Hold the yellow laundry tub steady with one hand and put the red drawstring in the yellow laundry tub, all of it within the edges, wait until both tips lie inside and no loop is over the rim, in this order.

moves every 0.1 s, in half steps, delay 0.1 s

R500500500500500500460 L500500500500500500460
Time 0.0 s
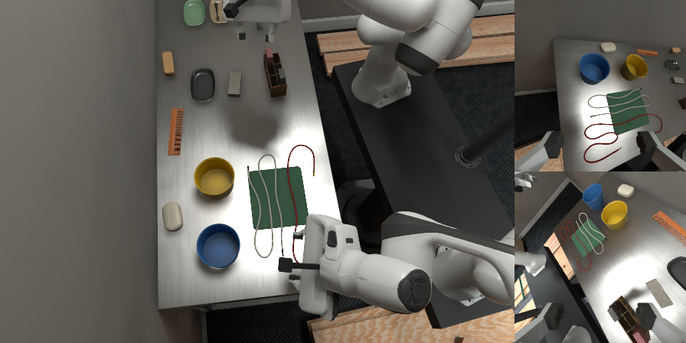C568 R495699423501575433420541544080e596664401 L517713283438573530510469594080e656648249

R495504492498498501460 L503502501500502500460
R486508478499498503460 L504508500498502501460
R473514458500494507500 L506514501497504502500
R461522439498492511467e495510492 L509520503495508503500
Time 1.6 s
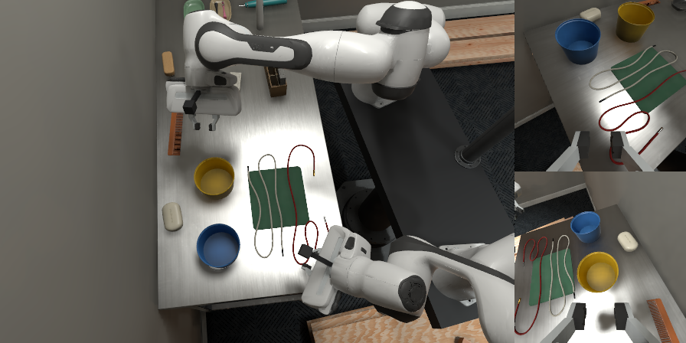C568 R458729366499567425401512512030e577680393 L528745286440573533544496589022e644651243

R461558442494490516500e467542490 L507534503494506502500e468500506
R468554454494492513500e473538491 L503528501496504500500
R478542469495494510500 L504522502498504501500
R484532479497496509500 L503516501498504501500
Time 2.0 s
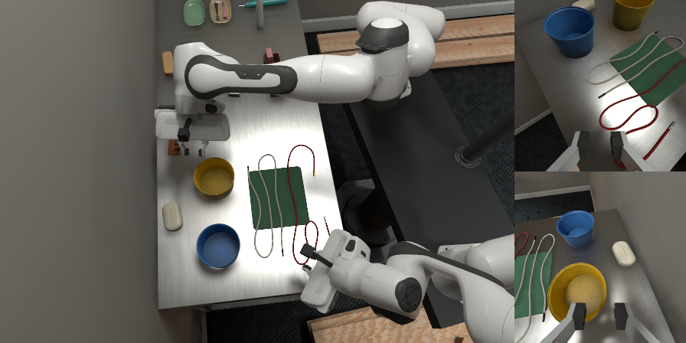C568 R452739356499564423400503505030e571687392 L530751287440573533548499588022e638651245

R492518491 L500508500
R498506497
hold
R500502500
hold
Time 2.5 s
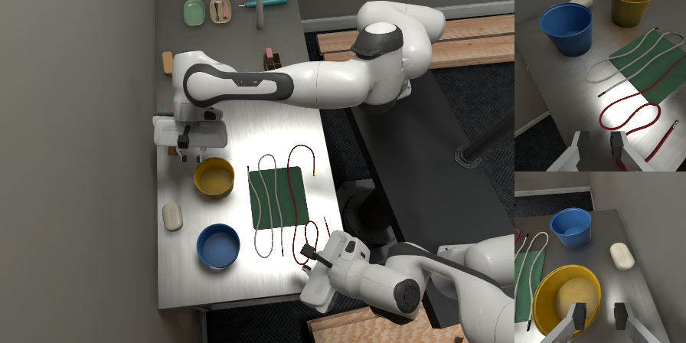C568 R450742354497563422400500503030e570689391 L530753287440573534549500587022e636651245

hold
R500510488 L495512503
R501524476500498500500 L490526506
R501546471500498500500 L481542512
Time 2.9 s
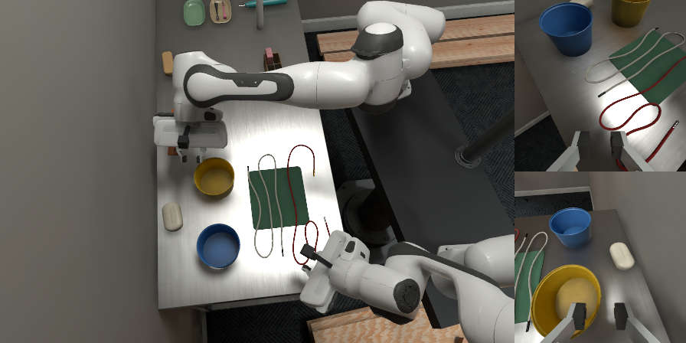C568 R450743353497563422400500504030e569690391 L529754287440573534549500587022e634651246

R502556477 L481552512
R499558487 L483554511
R500548496 L489550505
R498534501 L493538504
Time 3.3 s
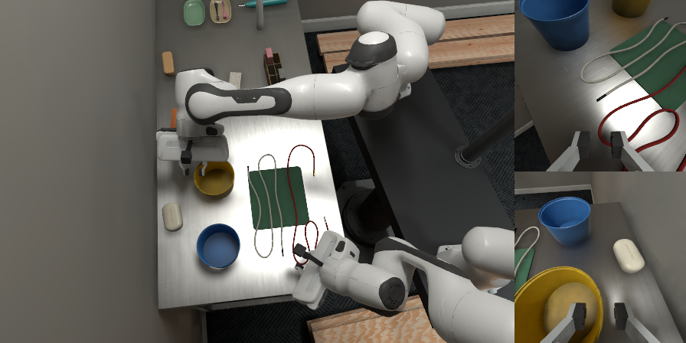C568 R450755348498563422400500502030e568695390 L526764289440573534550499587022e620654248

R501526502500500500470 L497526502
R502512499 L501518502
R500504500 L500516500
L500510500
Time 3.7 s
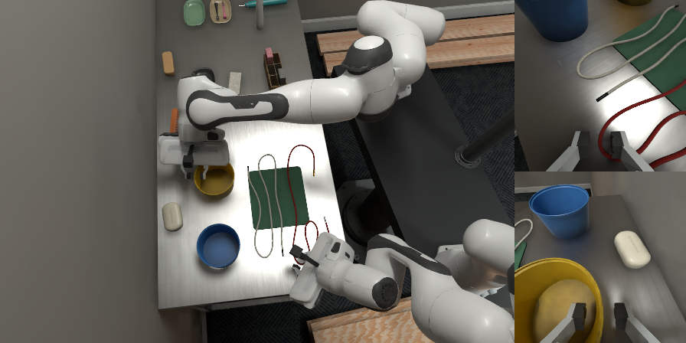C568 R450760348498563422400500503016e567697389 L525771290440573534549500587022e612658248

L500508500
L500506500
L500506500
L500504500
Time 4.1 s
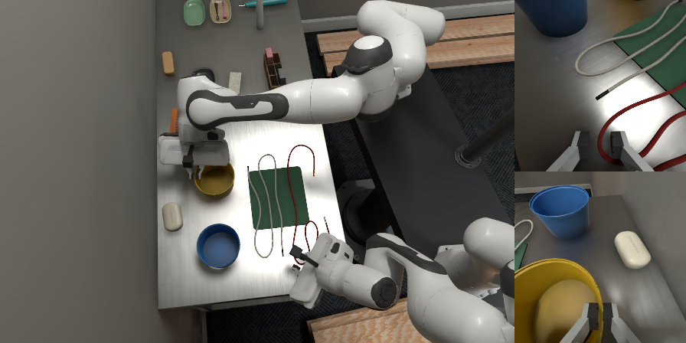C568 R450760348498563422400500503004e567697389 L525773290440573534549500587022e611659248

L500504500500500500478
hold
hold
hold
hold
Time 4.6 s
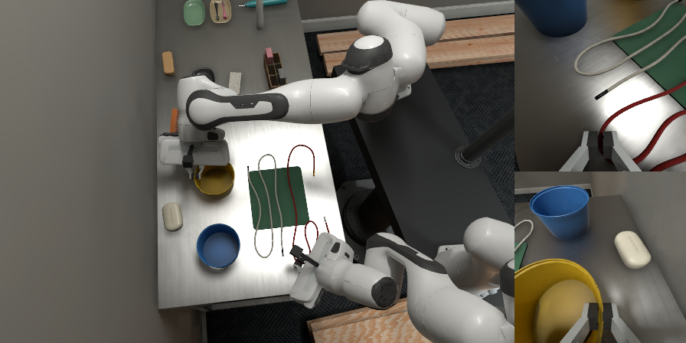C568 R450760348498563422400501503004e567697389 L525773290440573534549500587003e611659248

hold
hold
hold
hold
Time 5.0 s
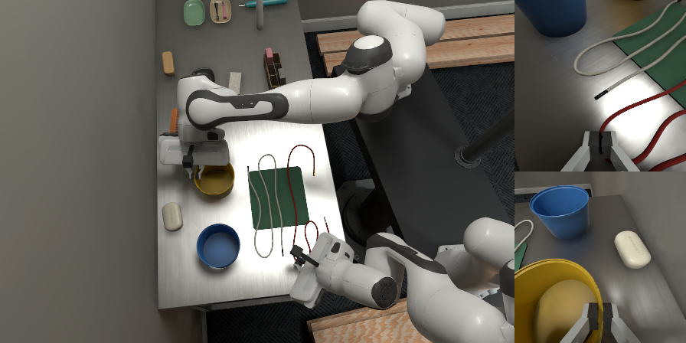C568 R450760348498563422400501503004e567697389 L525773290440573534549500587003e611659248

hold
Le502504492
L498498497500496500500e507500493
L498486497500492500500e512488507
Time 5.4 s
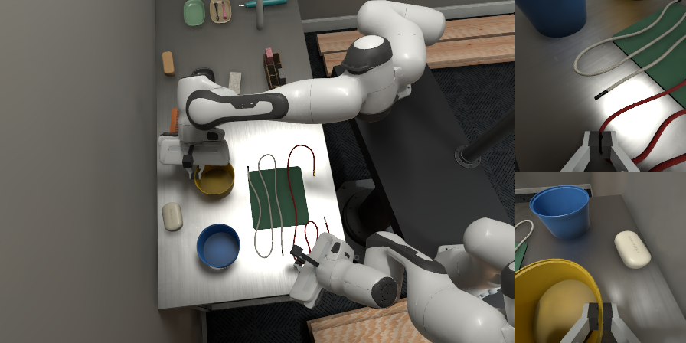C568 R450760348498563422400501503004e567697389 L525773290440573534549500587003e611659248

L498460501500490500500
L498432501501490502500
L500420500501492502500
L500422500501492502500
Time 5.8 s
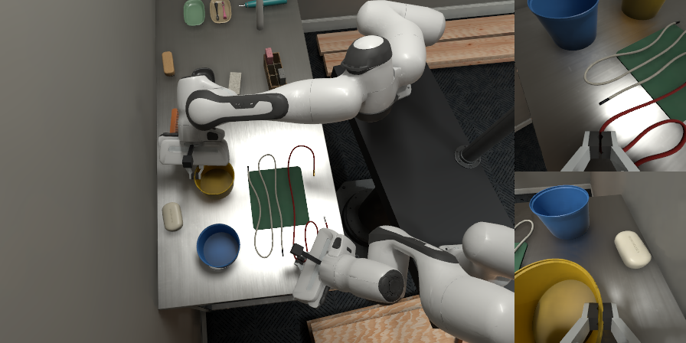C568 R450760348498563422400501503004e567697389 L524762289437572529542500591003e618653252

L498422501499494503500
L499424498499494503500
L501426497501494502500
L499424498502496503500
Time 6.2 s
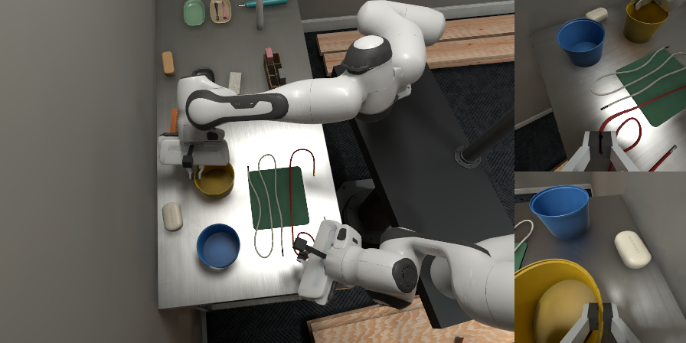C568 R450760348498563422400501503004e567697389 L524746290435572525536501593003e633645260

L499410498502498503500
L500396500
L501390497501500502500e591522449
L499388498
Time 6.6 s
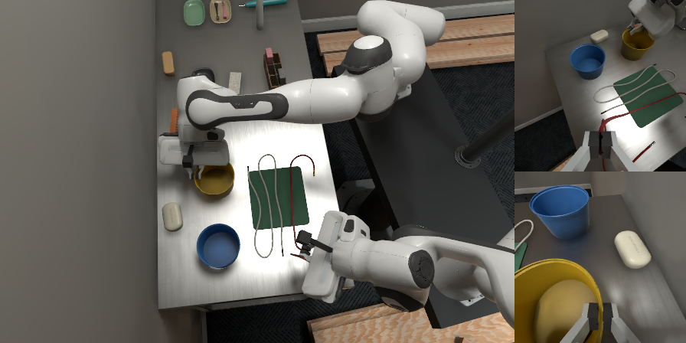C568 R450760348498563422400501503004e567697389 L524725290433570524534500594003e651645254

L498390501502502503500
L499390498
L500392500499500503500
L501392502499500503500
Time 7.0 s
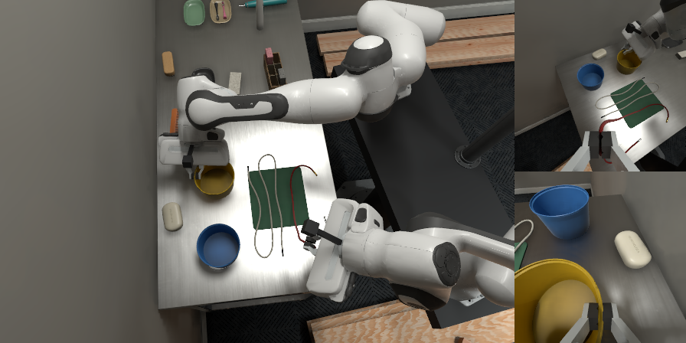C568 R450760348498563422400501503004e567697389 L524698289431568525534500594003e667653244

L499392503502502503500
L499392498502504503500
L498392501501504502500
L498392504501504502500
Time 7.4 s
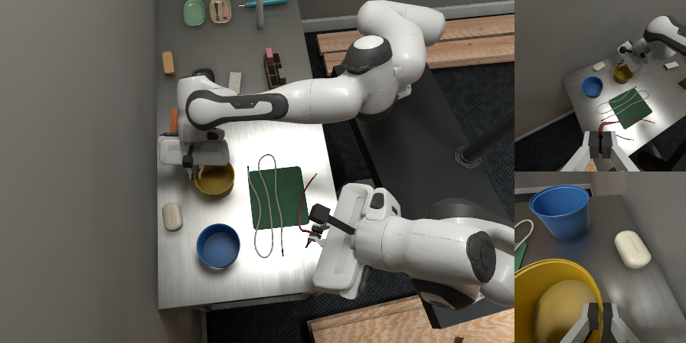C568 R450760348498563422400501503004e567697389 L524677289431567527536500593003e669656240

L494394506500504504500
L491396508500504504500
L484402515
L476406522502502503500
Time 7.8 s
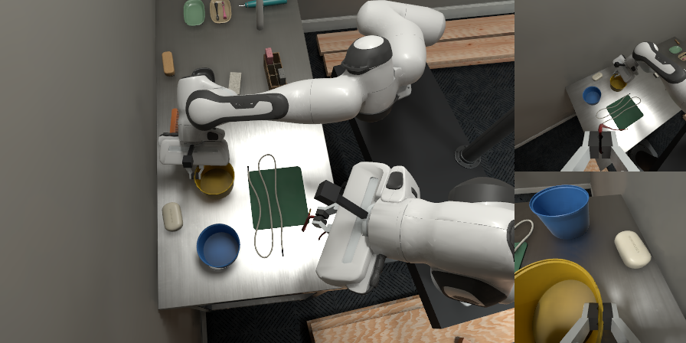C568 R450760348498563422400501503004e567697389 L522651291430565530539500592003e664654240

L471416528502504506500
L466424529502504506500
L459432536500504504500
L454438544500504504500
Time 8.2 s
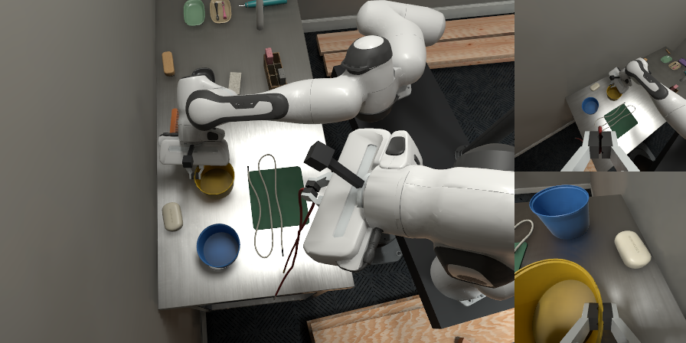C568 R450760348498563422400501503004e567697389 L516635297429563532542500591003e657651244

L447446551502502506500
L442454554503502508500
L433464559503504505500
L428472563503504505500
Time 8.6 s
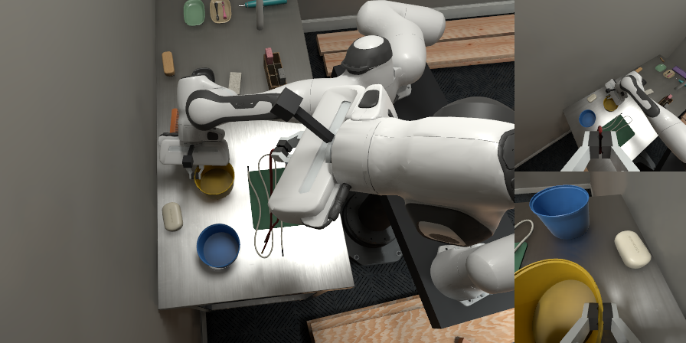C568 R450760348498563422400501503004e567697389 L504623308429561535545500589003e644645255

L433480562502502506500
L444488553502502506500
L447494543502502506500e468494594
L458492534502500506500e483496622
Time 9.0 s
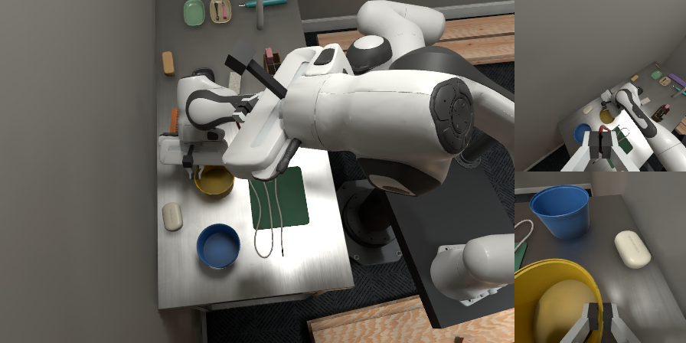C568 R450760348498563422400501503004e567697389 L490619321429558539548500588003e631643272

L471490533e488504619
L470500524499498503500e477512579
L466506517501500502500e472514542
L471504518501502502500e470514524
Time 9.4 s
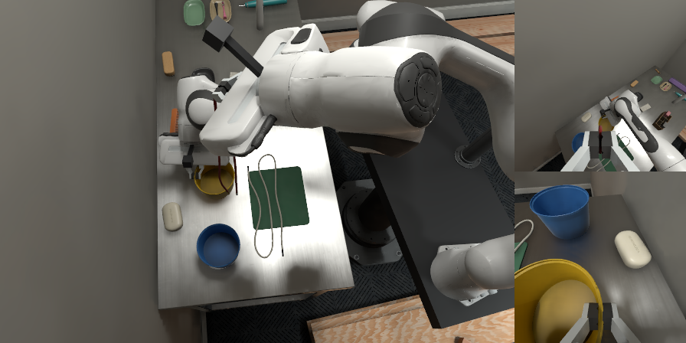C568 R450760348499563422400501503004e567697389 L483618328427557539548501588003e627643295

L469500529500502504500e464516521
L458500539500502504500e448526526
L450502544502504503500e436536529
L450502541502504503500
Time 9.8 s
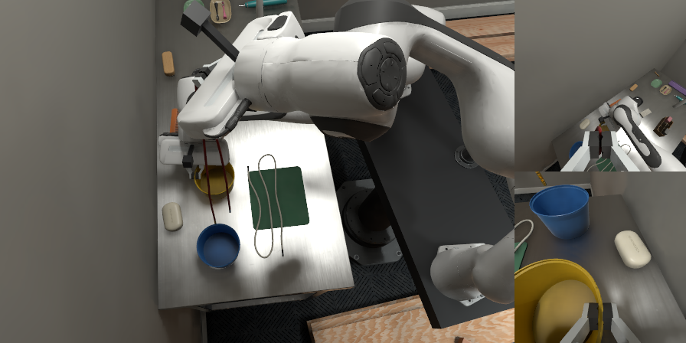C568 R450760348498563422400501503004e567697389 L475618335427555541550502587003e618648301

L458500534502504503500
L466498532502504503500
L471500528
L476500522501504502500
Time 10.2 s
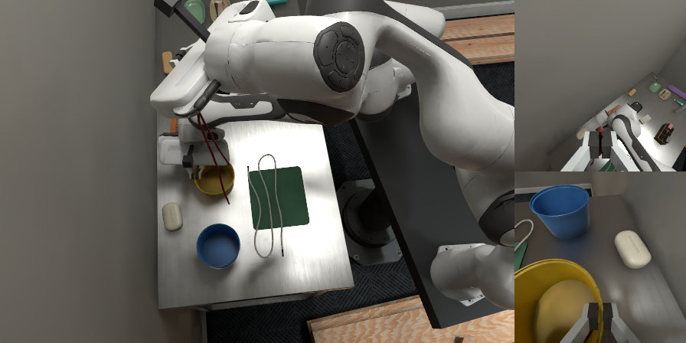C568 R450760348498563422400501503004e567697389 L466619343427554543552501585003e603657305

L484500515
L488500508501504502500
hold
L498500501
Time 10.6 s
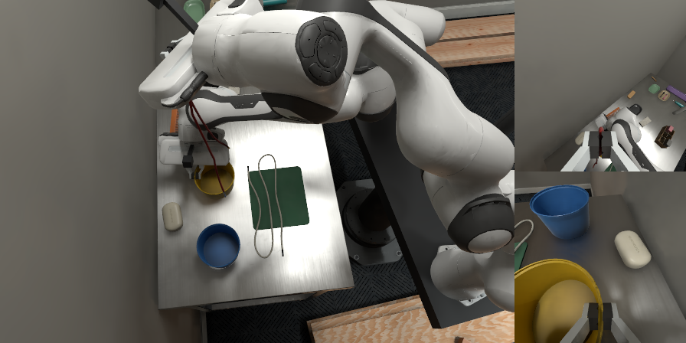C568 R450760348499563422400501503004e567697389 L463619346428553545554502584003e591667303

hold
hold
hold
hold
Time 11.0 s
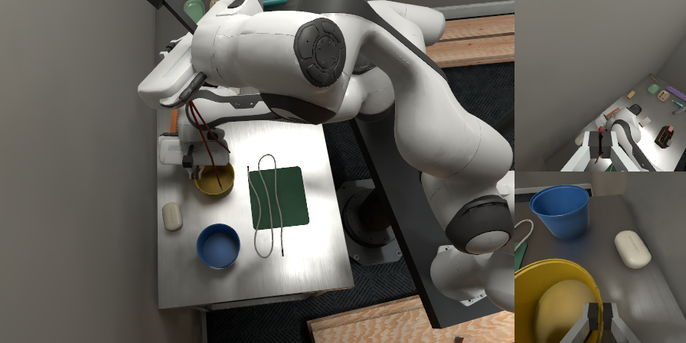C568 R450760348499563422400501503004e567697389 L463619346428553545554502584003e591667303

hold
hold
hold
hold
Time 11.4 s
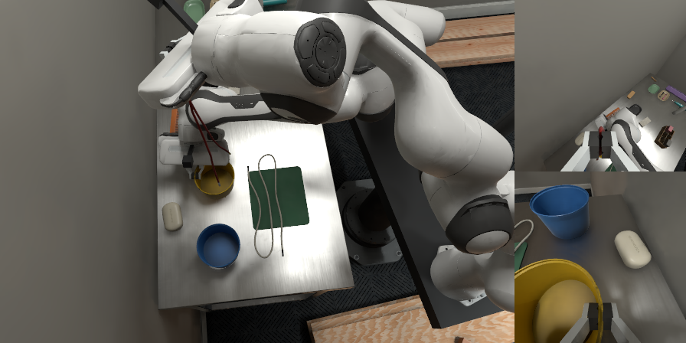C568 R450760348498563422400501503004e567697389 L463619346428553545554502584003e592667303

hold
hold
hold
hold
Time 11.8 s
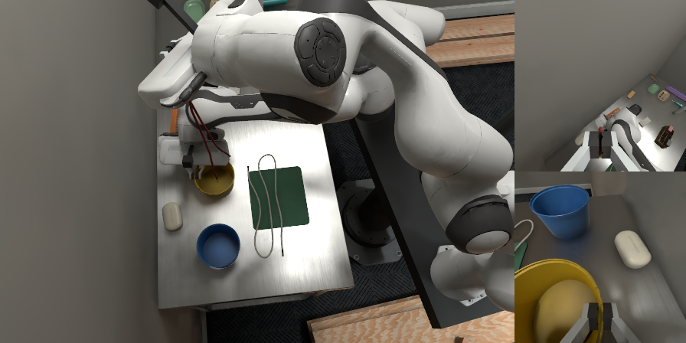C568 R450760348498563422400501503004e567697389 L463619346428553545554502584003e592667303

hold
hold
hold
hold
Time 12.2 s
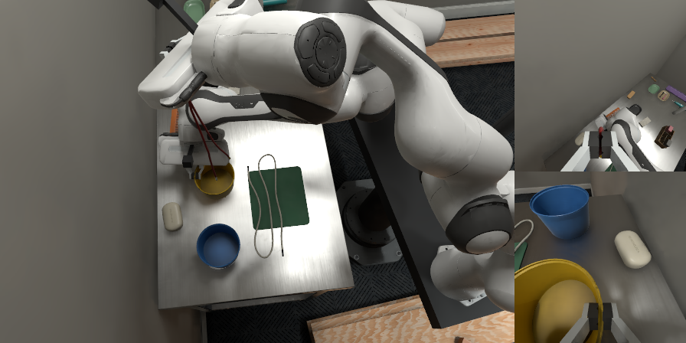C568 R450760348498563422400501503004e567697389 L463619346428553545554502584003e592667303

hold
hold
hold
hold
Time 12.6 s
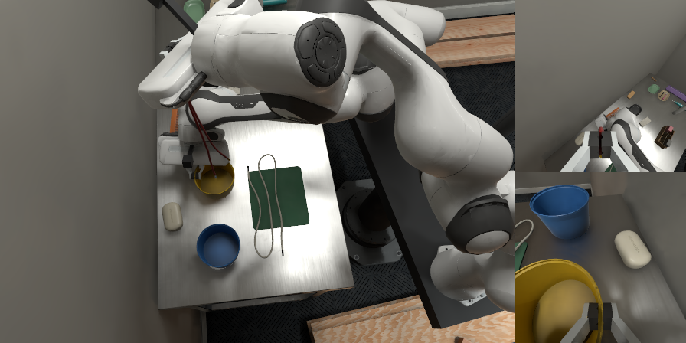C568 R450760348498563422400501503004e567697389 L463619346428553545554502584003e592667303

hold
hold
hold
hold
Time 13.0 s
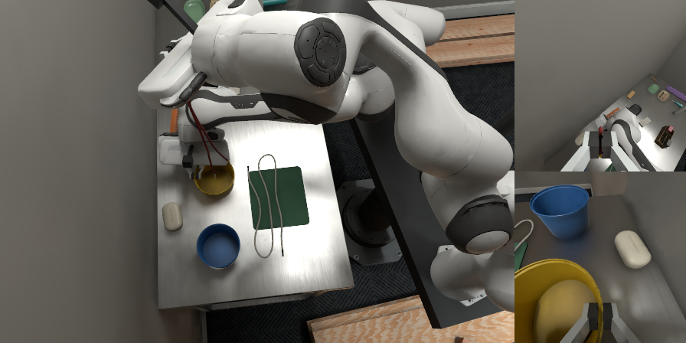C568 R450760348498563422400501503004e567697389 L463619346428553545554502584003e592667303

hold
hold
hold
hold
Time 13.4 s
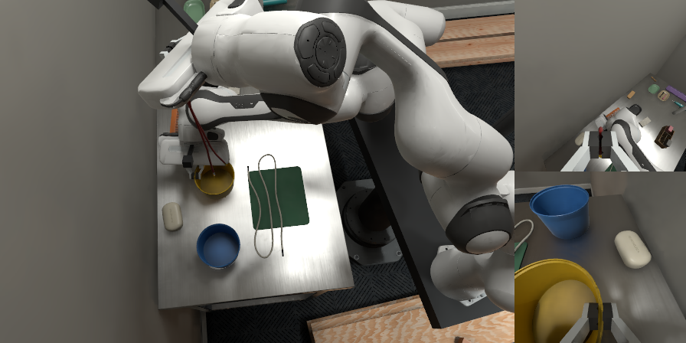C568 R450760348498563422400501503004e567697389 L463619346428553545554502584003e592667303

hold
hold
hold
hold
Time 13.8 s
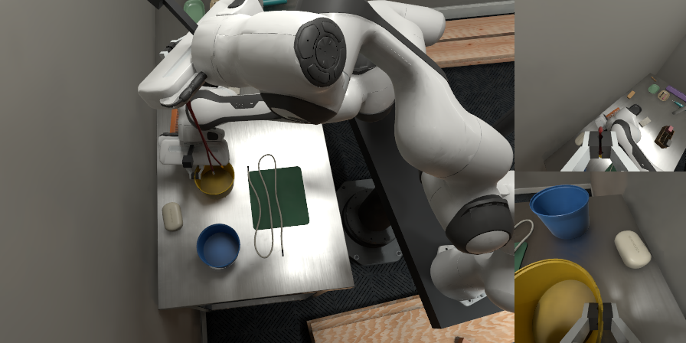C568 R450760348498563422400501503004e567697389 L463619346428553545554502584003e592667303

hold
hold
hold
hold
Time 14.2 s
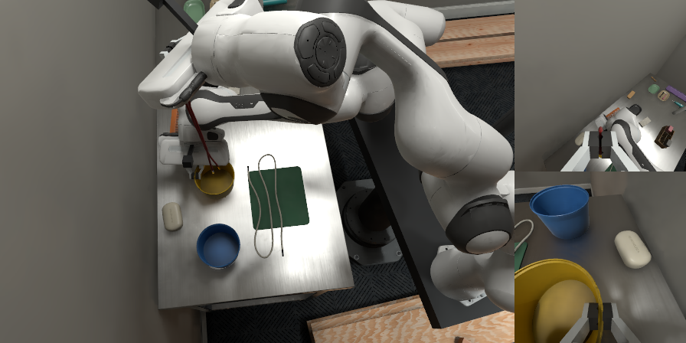C568 R450760348498563422400501503004e567697389 L463619346428553545554502584003e592667303

hold
hold
hold
hold
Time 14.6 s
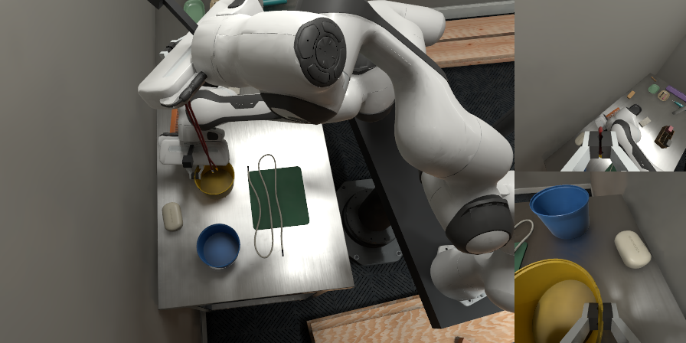C568 R450760348498563422400501503004e567697389 L463619346428553545554502584003e592667303

hold
hold
hold
hold
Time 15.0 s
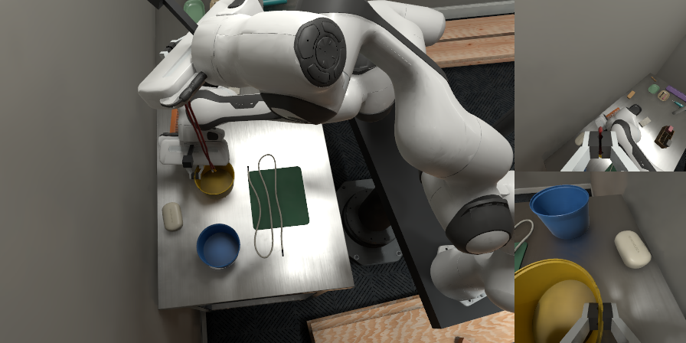C568 R450760348498563422400501503004e567697389 L463619346428553545554502584003e592667303

hold
hold
hold
hold
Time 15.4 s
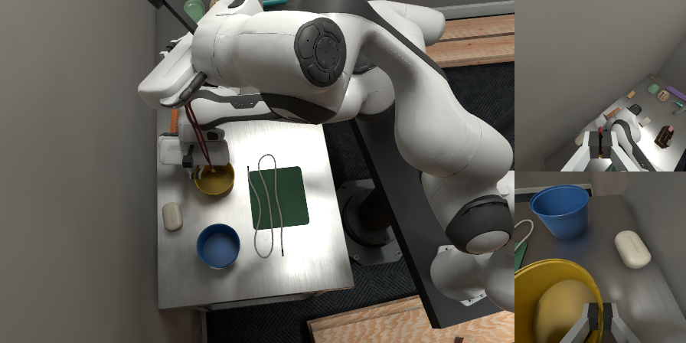C568 R450760348498563422400501503004e567697389 L463619346428553545554502584003e592667303

hold
hold
hold
hold
